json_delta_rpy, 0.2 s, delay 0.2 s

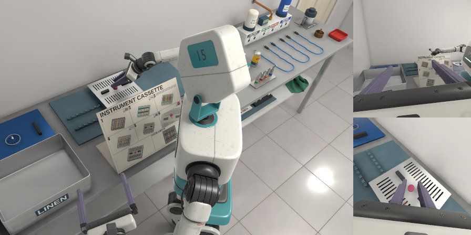R 500 -489 945, 67 -3 -74, -4 -100 0, 36. L 362 262 1197, 42 -90 -7, -88 -43 22, 128. Base. Camera 180 764 2093, -2 -68 -73, -99 -9 11

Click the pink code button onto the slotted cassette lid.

{"right": {"position": {"x": -0.2, "y": 0.3, "z": -7.1}}}
